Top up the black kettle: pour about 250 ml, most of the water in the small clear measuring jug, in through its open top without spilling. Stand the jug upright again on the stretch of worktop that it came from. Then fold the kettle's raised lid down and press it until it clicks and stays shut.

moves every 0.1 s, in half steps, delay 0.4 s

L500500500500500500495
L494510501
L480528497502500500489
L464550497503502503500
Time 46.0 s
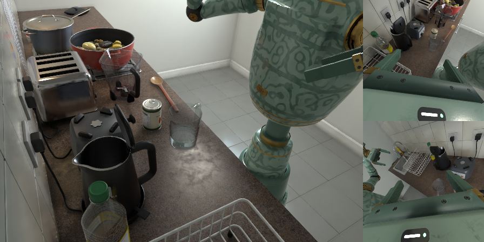C538 R514540475484543411408527529110e519581555 L563555360434560546564512576110e643579335

L451568497503504505490
L444580503505508505500
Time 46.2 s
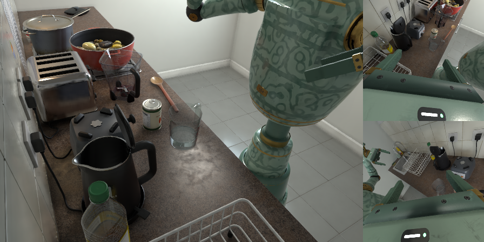C538 R514540475484543411408527529110e519581555 L562556360434560546564512576105e643579335

L440586510508512508488
L442586521512514511500e474564531
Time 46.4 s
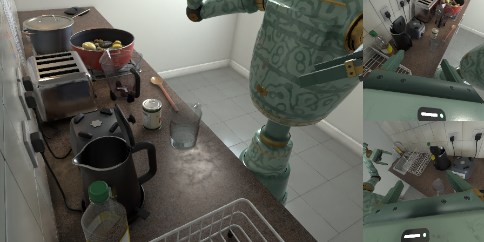C538 R514540475484543411408527529110e519581555 L558561360434559547564511576095e643582336

L447584533515518514488
L450582548517522514500
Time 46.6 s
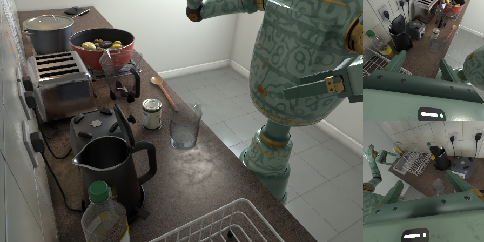C538 R514540475484543411408527529110e519581555 L552570360435556550566511574085e642587338

L455578557517522514489
L461574567516518512500
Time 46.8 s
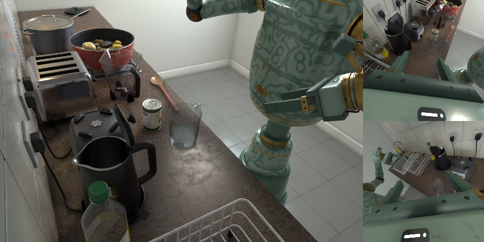C538 R514540475484543411408527529110e519581555 L546579362435551556570511571073e639593341

L468568575514516510489e474554549
L472564584511510507500e477550552
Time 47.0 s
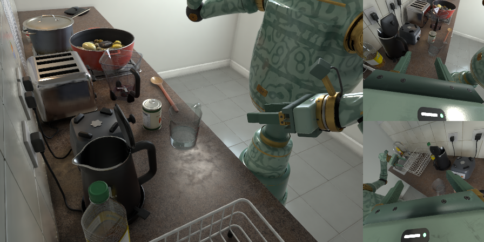C538 R514540475484543411408527529110e519581555 L540588367438544565575510565061e635600345

L475560587506504501491e486544550
L480556592500498498500e494540550
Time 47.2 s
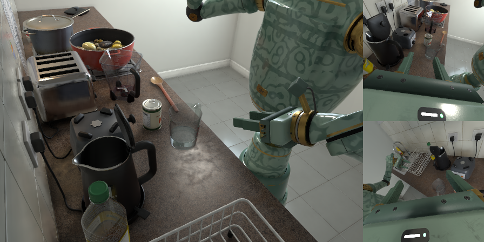C538 R514540475484543411408527529110e519581555 L536596374441537572579510560050e633606349

R502498500 L486550593495490495500e502536552
L491534572495490495500e508512518
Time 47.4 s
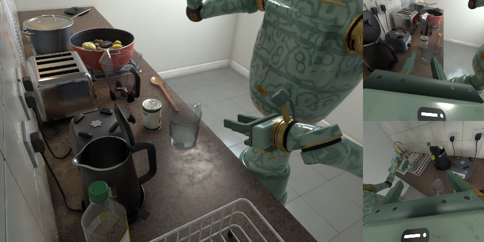C538 R514540475484543411408527529110e519581555 L533603383443532576581509557039e630611355

L496514532e513474464
Le514446431
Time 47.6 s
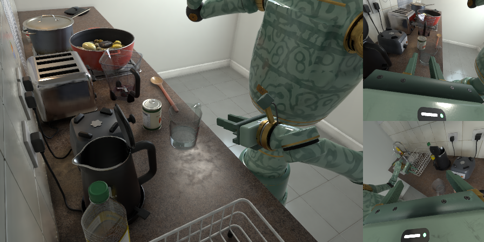C538 R514540475484543411408527529110e519581555 L530610393443532576581509557030e629616361

Le510434424
Le505432429
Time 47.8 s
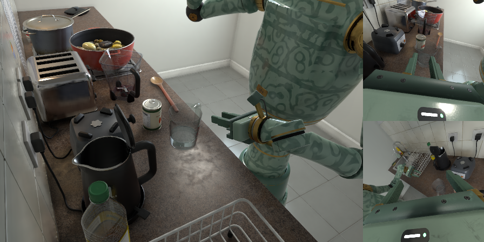C538 R514540475484543411408527529110e519581555 L529614402441534573579508560030e630618364

L502498499e499432436
Le495432445
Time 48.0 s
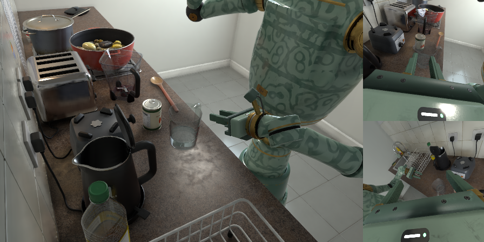C538 R514540475484543411408527529110e519581555 L529614403441535573579508561030e631613357

Le491434453
Le487434458
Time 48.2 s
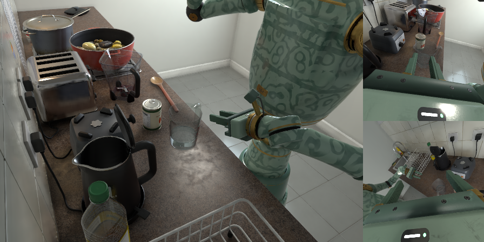C538 R514540475484543411408527529110e519581555 L529614403441535573579508561030e632606349

Le486440466
Le484446472
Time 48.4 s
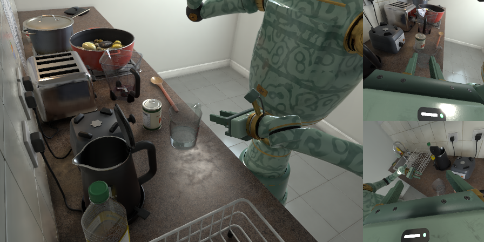C538 R514540475484543411408527529110e519581555 L529614403441535573579508561030e631598343

L500498500e483450477
Le482454481
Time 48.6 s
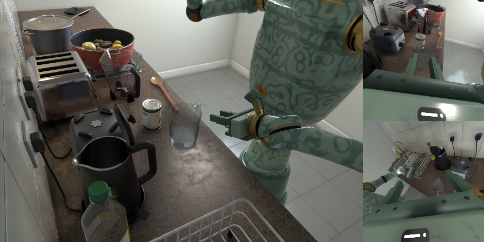C538 R514540475484543411408527529110e519581555 L529614403441535573579508561030e630591338

Le483458484
Le485462486
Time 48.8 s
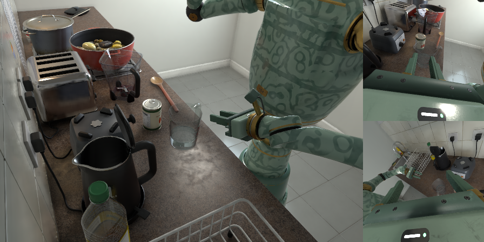C538 R514540475484543411408527529110e519581555 L529614403441535573579508561030e628585335

Le486464488
Le486466490
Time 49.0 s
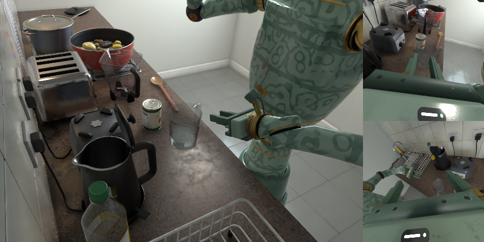C538 R514540475484543411408527529110e519581555 L529614403441535573579508561030e626580333

L502498500e485468492
Le485472494
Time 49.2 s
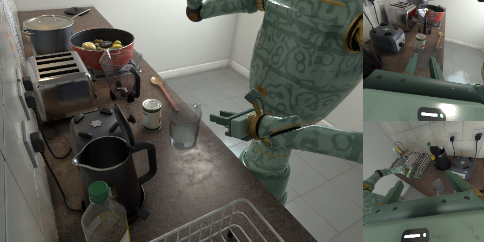C538 R514540475484543411408527529110e519581555 L529614403441535573579508561030e625576332

L500498502500500500497e487474495
L497510528497494495500e466474498
